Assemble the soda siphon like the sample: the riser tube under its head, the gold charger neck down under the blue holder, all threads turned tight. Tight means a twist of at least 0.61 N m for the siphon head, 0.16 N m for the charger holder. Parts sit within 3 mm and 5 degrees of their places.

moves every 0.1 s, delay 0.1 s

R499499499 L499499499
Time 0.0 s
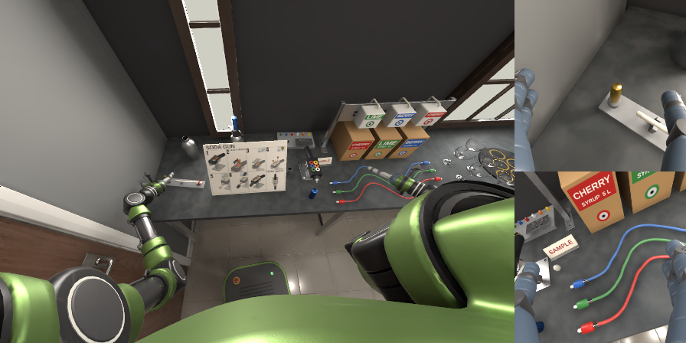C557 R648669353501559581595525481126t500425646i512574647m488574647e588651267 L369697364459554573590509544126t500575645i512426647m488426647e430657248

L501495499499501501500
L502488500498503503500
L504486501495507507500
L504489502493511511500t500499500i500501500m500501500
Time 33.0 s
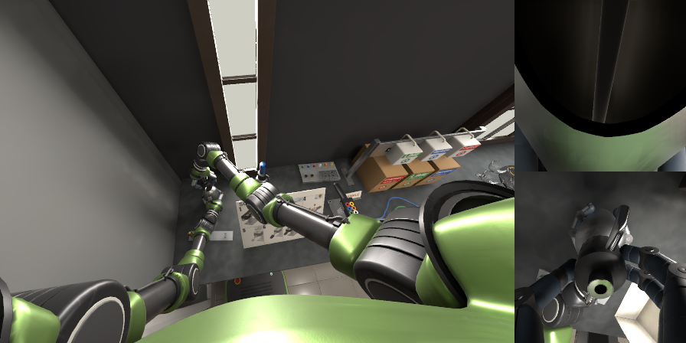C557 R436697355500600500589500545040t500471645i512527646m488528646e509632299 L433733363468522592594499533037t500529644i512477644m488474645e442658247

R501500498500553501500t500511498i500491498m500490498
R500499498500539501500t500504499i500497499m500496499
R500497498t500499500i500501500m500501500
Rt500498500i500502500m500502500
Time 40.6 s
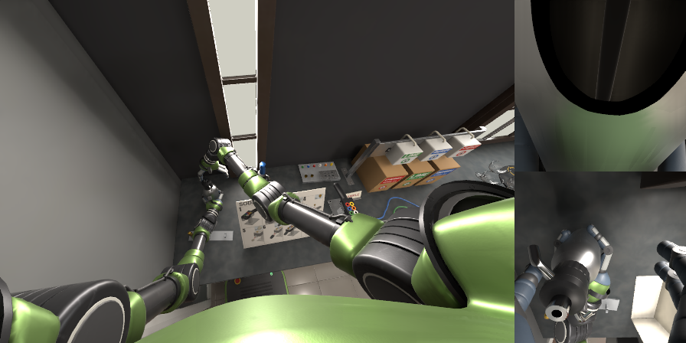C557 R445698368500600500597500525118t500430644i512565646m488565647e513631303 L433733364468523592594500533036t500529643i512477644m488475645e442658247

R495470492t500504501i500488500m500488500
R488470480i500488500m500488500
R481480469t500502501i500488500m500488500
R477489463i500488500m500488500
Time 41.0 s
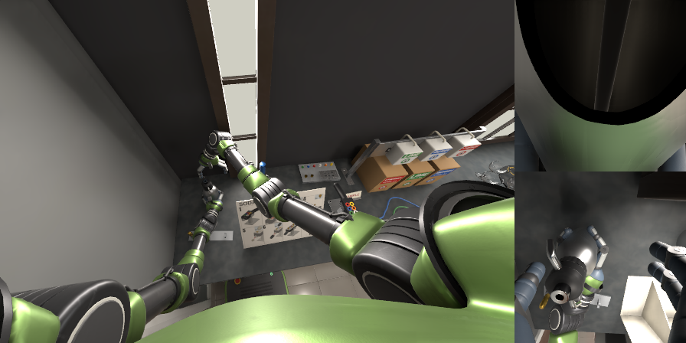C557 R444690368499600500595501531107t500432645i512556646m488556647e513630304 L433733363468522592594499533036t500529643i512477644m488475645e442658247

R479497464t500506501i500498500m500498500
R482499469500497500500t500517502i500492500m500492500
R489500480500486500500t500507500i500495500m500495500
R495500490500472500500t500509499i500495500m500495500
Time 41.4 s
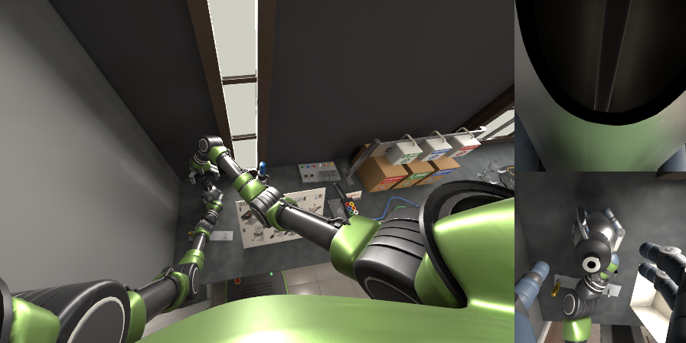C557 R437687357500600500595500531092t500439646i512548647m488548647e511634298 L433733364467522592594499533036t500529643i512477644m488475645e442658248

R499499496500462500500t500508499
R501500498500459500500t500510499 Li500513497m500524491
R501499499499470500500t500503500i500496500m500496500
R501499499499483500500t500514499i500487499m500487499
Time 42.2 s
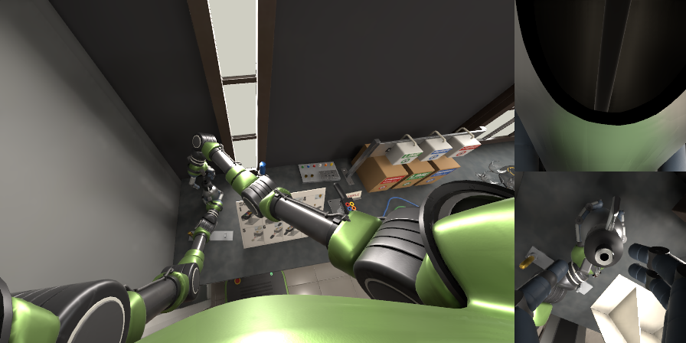C557 R436688355500600499568500573063t500458645i512538646m488538646e505625303 L433733363468522592594499533036t500529643i512477644m488476645e442658247

hold
Ri500503500
R501506500
R501520502501500501500
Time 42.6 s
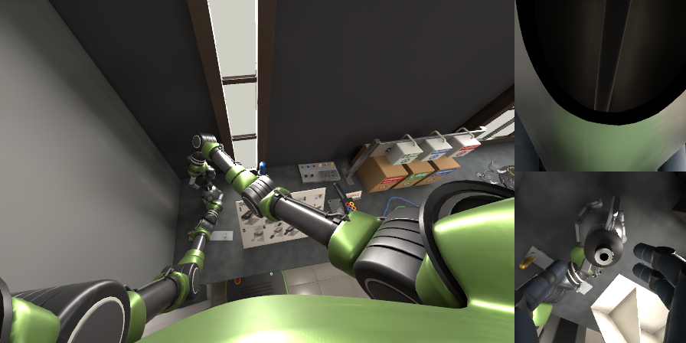C557 R436688355500600499568500573069t500456645i512542646m488542646e505625303 L433733363467522592594499533036t500529643i512477644m488476645e442658247

R500531503
R500537503
R500531501t500509500i500491500m500491500
R501522500t500512500i500488500m500488500
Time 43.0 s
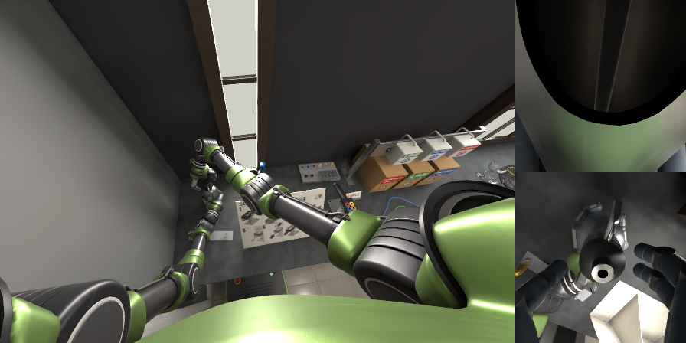C557 R435696356500600500568500573069t500456645i512543646m488542646e504622305 L433733363467522592594499534036t500529643i512477644m488476645e442658247

R502512499t500512500i500488500m500488500
Rm500493500
R502501499500503500500t500508498i500494499m500494499
R501499499500507500500t500518495i500487497m500487497
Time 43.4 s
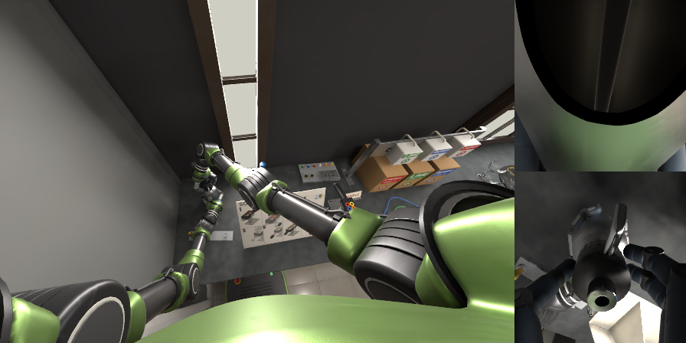C557 R435702356500600500568500573046t500468645i512531646m488531647e502619307 L433733363468522592594499533036t500529643i512477644m488476645e442658247

R501499499500521500500t500528490i500480494m500478494
R501499499501540500500t500528489i500479494m500476493
R501499499501557500500t500528489i500478493m500475492
R502498499501567500500
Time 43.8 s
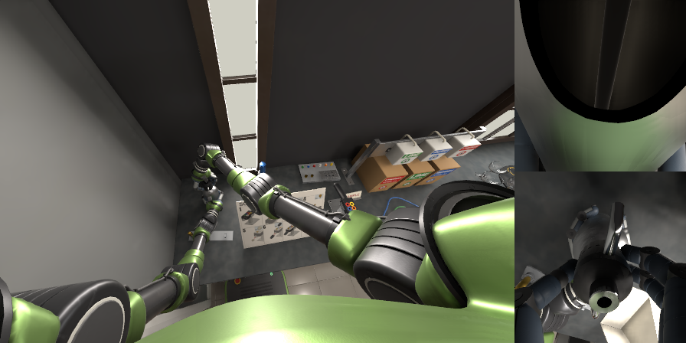C557 R435702356500600500581500559040t500472644i512528646m488530646e505625303 L433733364468522592594499533036t500529643i512477644m488476645e442658247

R501498499500559501500
R500498499500539502500
hold
hold
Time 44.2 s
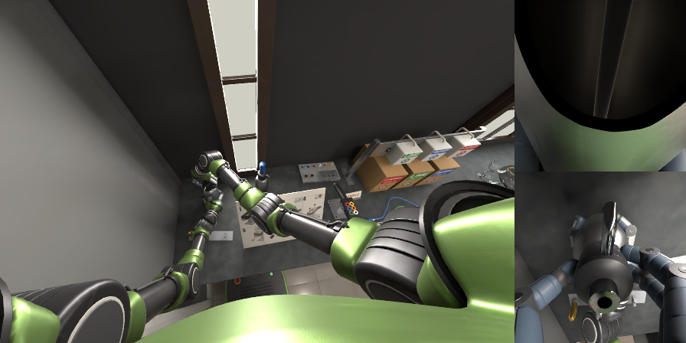C557 R435702357501600500600499500040t500472644i512528646m488530646e512637293 L433733364469522593595500532035t500529643i512478644m488476645e442658248

hold
hold
R501498499500500501500t500521493i500484496m500480495 L500501497t500480495i500510499m500517495
R501498499500497501500t500507498i500494499m500493499 L500500498t500493499i500503500m500506499
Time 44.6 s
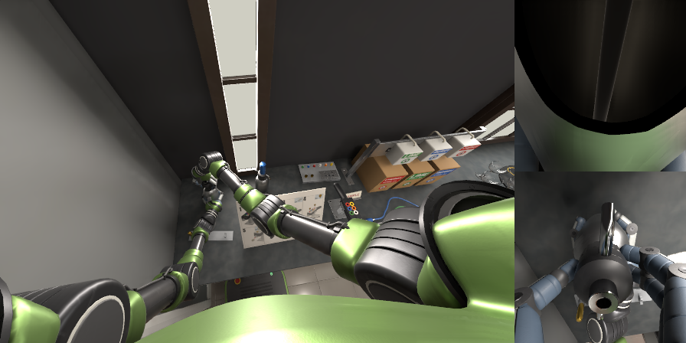C557 R435702356500600501600500497040t500472644i512528646m488530646e512638293 L433733364471522593595499530035t500529643i512478644m488476645e442658248

R501498499500497501500t500499500i500501500m500501500 Lt500501500i500499500m500499500
R501498499t500498500i500502500m500502500 L501499498t500501500i500498500m500498500
Rt500497500i500503500m500503500 L501499498t500502500i500497500m500497500
Rt500496500i500504500m500503500 Lt500502500i500497500m500497500
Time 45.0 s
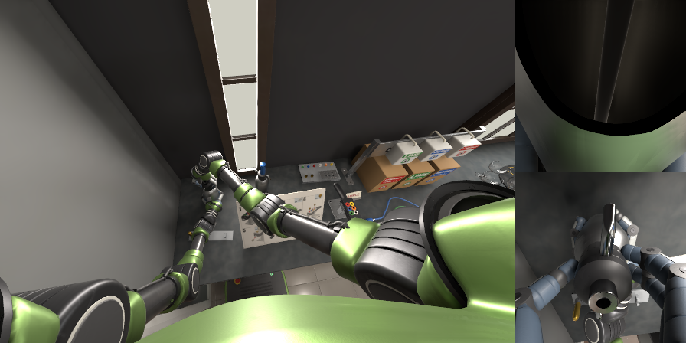C557 R435702356500600501600500501044t500470644i512529646m488533647e512637293 L433733363469522592595499532041t500533644i512476644m488474645e442658247

Rt500487501i500514500m500512500 Lt500512501i500483501m500484501
R501497499i500515500m500514500 Lt500524501i500471501m500476501
R502488499t500490501i500510501m500509500 Lt500530500i500460499m500471501
R502476499i500504500m500502500 Lt500528500i500468499m500475501
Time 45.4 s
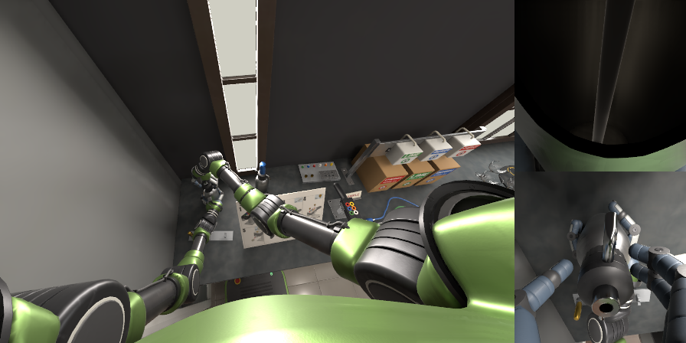C557 R435702356499600501600501500064t500460645i512540646m488542647e512638293 L433733363468523592594499533066t500544645i512461646m488461646e442658246

R502465496 Lt500520500i500479500m500478500
R501460491500500501500 L502499497i500492501m500486500
R502464482503499507500 L505497486t500505500i500495501m500489499
R503471473506499513500 L510495474i500498501
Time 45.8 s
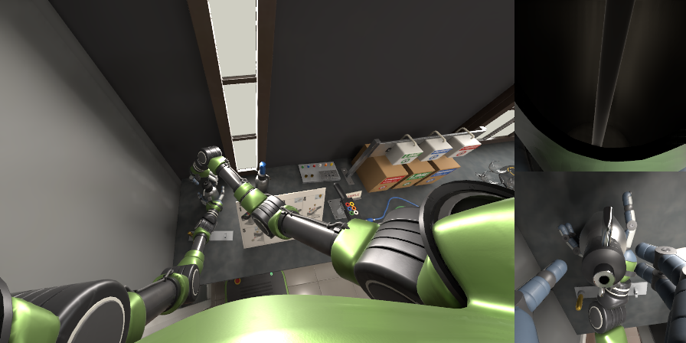C557 R435693355499600501600501500072t500456646i512544646m488545647e513639292 L433733363467523592594499534126t500573645i512428646m488432647e442658246

R505481459509498519500 L515493461
R504488446510497521500t500504500i500496500m500496500 L518492454
R499496437511495520500t500512500i500488500m500488500 L518492455
R490503434510493517500i500488500 L514493462
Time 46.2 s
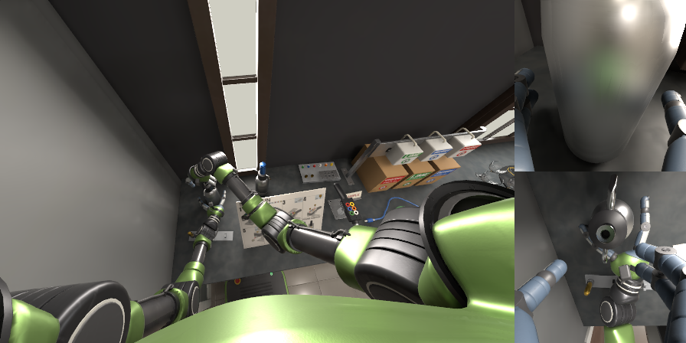C557 R435685345482598509598518503071t500456646i512543646m488544647e523649279 L437731353467523592594499534126t500575645i512426647m488426646e444659233

R479516439507491508500t500512500i500488500m500488500 L509496476
R471529446503491500500t500503499i500498500m500498499 L504498488
R468539451499492492500t500513497i500491499m500490498
R468545453497492489500t500504500i500495500m500495500
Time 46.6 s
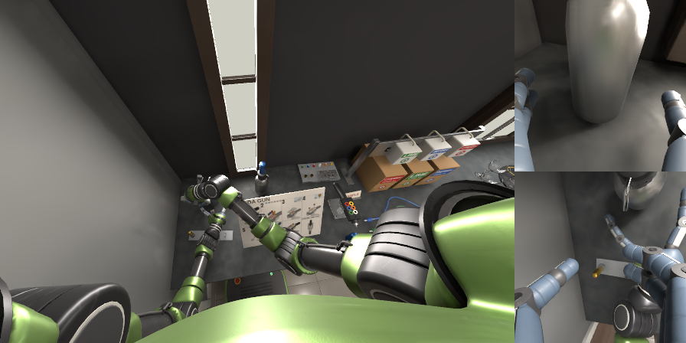C557 R429688326469594516595529513045t500469646i512531646m488532647e530655268 L440730344467523592594500534126t500575645i512426647m488426646e444659224

R471547453495493486500
R474549454493493484500t500504500i500496500m500497500
R478546460493493482500t500514495i500489497m500489497
R482543468492493482500t500499500i500500501m500499500
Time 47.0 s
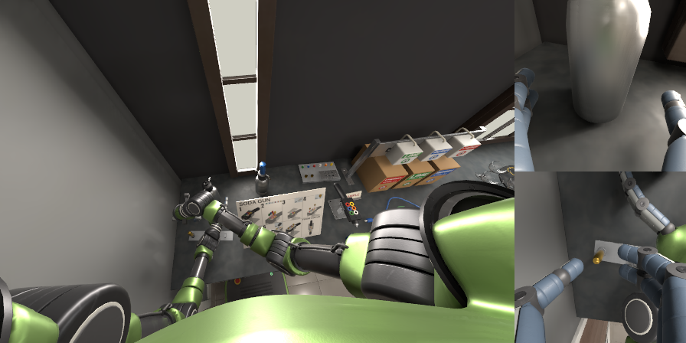C557 R420704310482598509597516520035t500474645i512526646m488527646e522652266 L440730343467523592594499534126t500575645i512426647m488426646e445659222

R488538478494495486500i500503501m500502501
R493533486t500491503
R498522492498499496500
hold
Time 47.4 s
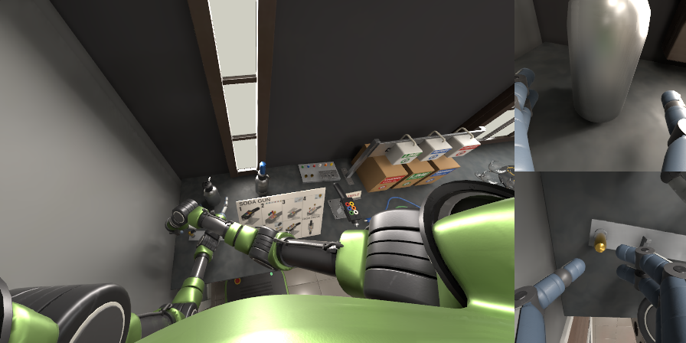C557 R415718302499600501597501526033t500474645i512525647m488525646e510646270 L440730343467523592594499534126t500575645i512426647m488426646e445659223

R502502498500500500500
hold
R501499499
hold
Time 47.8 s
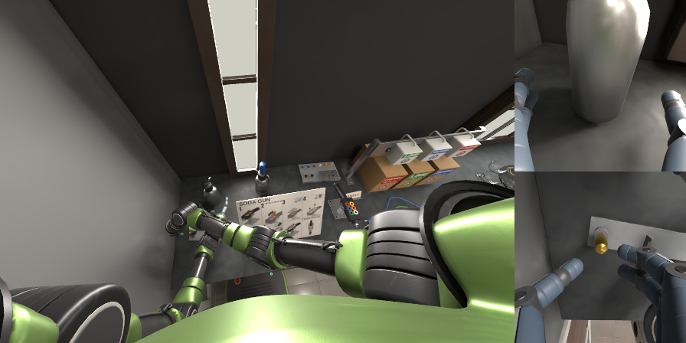C557 R414721301500600500597500526035t500473646i512526647m488526647e508645270 L440730343467523592594499534126t500575645i512426647m488426646e445659223

R500504501
R499512505
R500519506
R500522505
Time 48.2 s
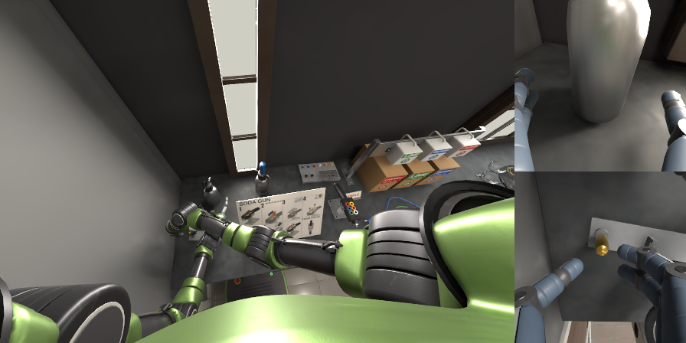C557 R414722301500600500597500526035t500473646i512526647m488526647e507645271 L440730343467523592594499534126t500575645i512426647m488426646e445659223

R501520502t500508500i500491500m500492500
R500514500t500512500i500488500m500488500
R501509499t500512500i500488500m500488500
Rt500507497i500494498m500494498
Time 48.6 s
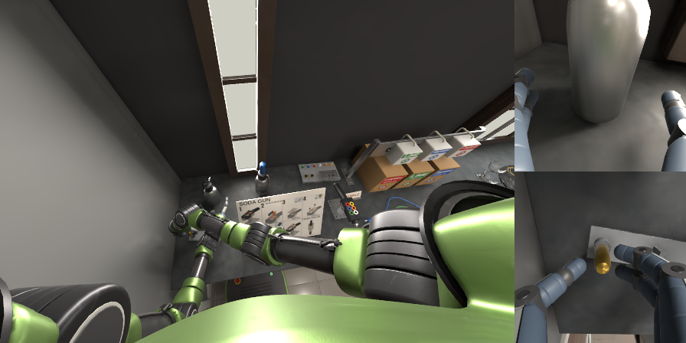C557 R414729303500600500597500526024t500479646i512520647m488520647e504642272 L440730343467523592594499534126t500575645i512426647m488426646e445659223

Rt500503500i500497500m500497500
Rt500506498i500495498m500495498
Rt500512496i500491497m500490497
Rt500519491i500485494m500485494
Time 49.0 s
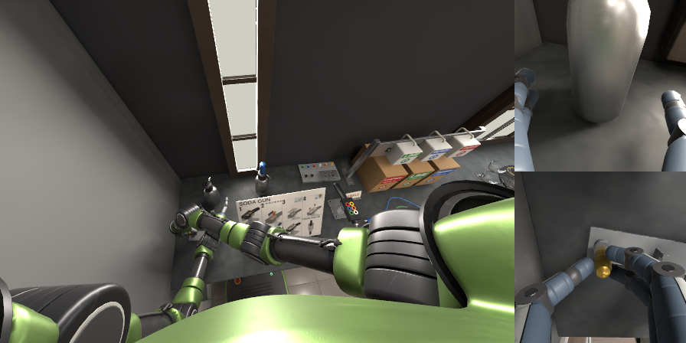C557 R414730303500600500597500526011t500486645i512514646m488514646e503642273 L440730343467523592594499534126t500575645i512426647m488426646e445659223

Rt500516492i500487495
Rt500513494i500489496m500487495
Rt500511495i500491496m500488495
R501498499t500512495i500490496m500487495
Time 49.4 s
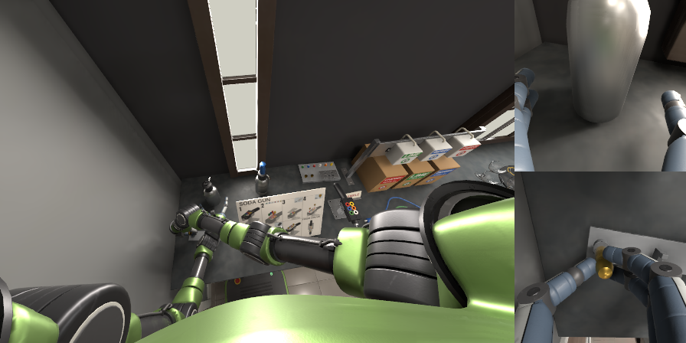C557 R414730303500600500597500526006t500489644i512511646m488513646e503642273 L440730343467523592594499534126t500575645i512426647m488426646e445659223

R501492499t500521489i500483492m500480491
R501484499t500523487i500481491m500478490
R502472502t500524487i500481491
R504463505500499501500m500478489 Lt500496500i500504500m500504500
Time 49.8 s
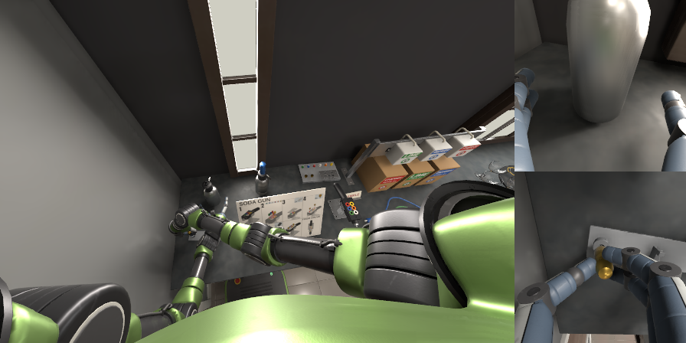C557 R414727303500600500597500526005t500489643i512511645m488513646e504642272 L440730343467523592594499534126t500575645i512426647m488426646e445659223

R507458511503497505500t500523487 L501495494500502500500t500494500i500505500m500506500
R511456517507493511500 L500491489500506500500
R515456524510490515500 L495491490500512500500t500497501i500501500m500502501
R518454531512488517500 L489496494501518500500t500499500i500501500m500501500
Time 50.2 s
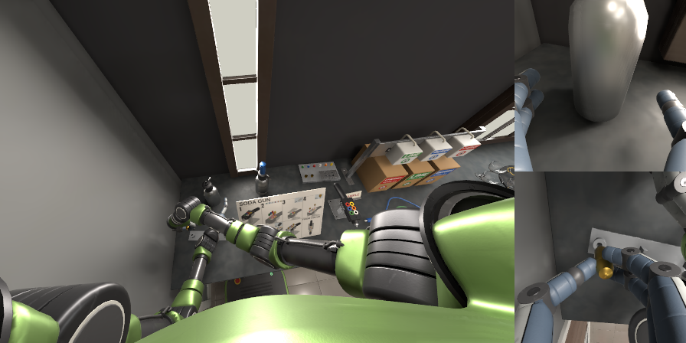C557 R416714307493600505595506530005t500489643i512510645m488513646e511646270 L440728342471523593595499530121t500569645i512431647m488432647e445659221

R520451538513487516500 L486498492501522500500m500501500
R520449543513486514500 L486499488500524500500m500500499
R517446543513483510500 L490504494499519500500m500499500
R514444540512481505500 L494511505499512501500
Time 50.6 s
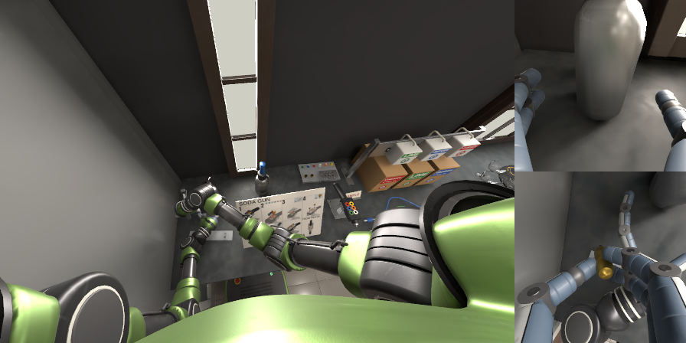C557 R421698320474595516588516546005t500489643i512510645m488513646e522652270 L436727339494522597600499507119t500569645i512432647m488433646e447659223

R514444542508480498500 L498512510
R516447546504481491500 L500507508
R520454551499483485500
R523461553496485482500
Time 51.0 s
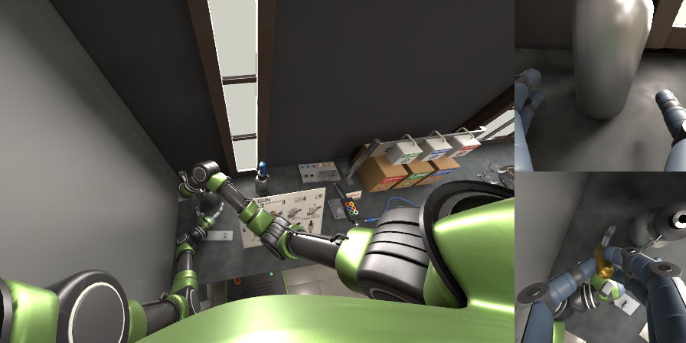C557 R426680334472594518576510565005t500489643i512510645m488513646e520649277 L435731341501523597600500499120t500569645i512432647m488432647e445659230

R522471548493488480500
R519480541492489480500
R515491531492492482500
R511500522493494485500
